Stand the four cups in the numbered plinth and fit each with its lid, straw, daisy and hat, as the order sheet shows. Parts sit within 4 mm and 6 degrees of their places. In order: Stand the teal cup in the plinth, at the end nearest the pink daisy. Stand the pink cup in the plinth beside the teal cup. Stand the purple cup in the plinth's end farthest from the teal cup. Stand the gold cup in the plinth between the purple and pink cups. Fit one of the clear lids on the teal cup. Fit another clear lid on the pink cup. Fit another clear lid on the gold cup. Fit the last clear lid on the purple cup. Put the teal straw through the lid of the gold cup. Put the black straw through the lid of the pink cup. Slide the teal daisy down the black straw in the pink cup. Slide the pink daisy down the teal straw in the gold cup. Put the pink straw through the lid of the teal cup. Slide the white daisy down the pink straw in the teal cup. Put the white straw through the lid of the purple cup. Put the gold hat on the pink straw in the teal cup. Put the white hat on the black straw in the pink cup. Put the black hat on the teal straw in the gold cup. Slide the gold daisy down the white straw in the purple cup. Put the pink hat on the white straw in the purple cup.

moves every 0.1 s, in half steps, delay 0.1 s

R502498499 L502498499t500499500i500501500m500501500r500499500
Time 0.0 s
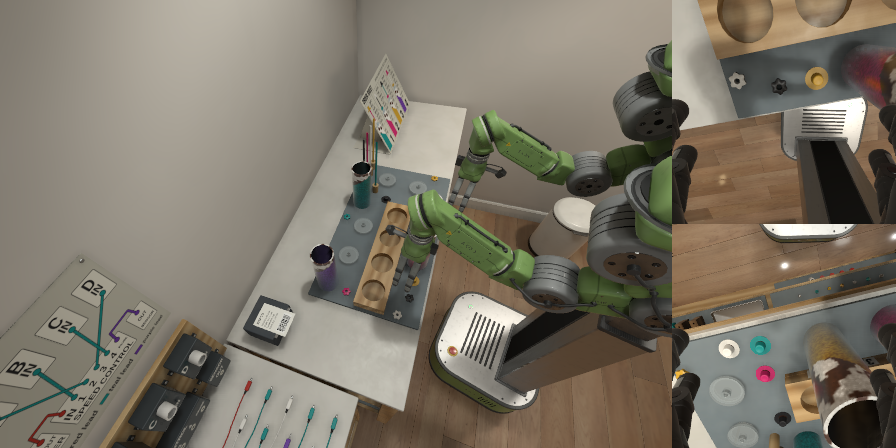C554 R589699421500600500446500416126t518426647i518574647m482574647r482426647e658664401 L538699355500600500554500584126t518574647i518426647m482426647r482574647e602661320

R499500494t500506500i500494500m500494500r500506500 L498500497t500494500i500506500m500506500r500494500
R495500484t500512500i500489500m500489500r500511500 L489500493t500488500i500512500m500512500r500488500
R486500471499502503500t500511500i500489500m500489500r500511500 L472502484500502500500t500489500i500512500m500512500r500488500
R471498459499504503500t500509499i500490499m500490499r500511499 L454502476t500491500i500511500m500511500r500489500
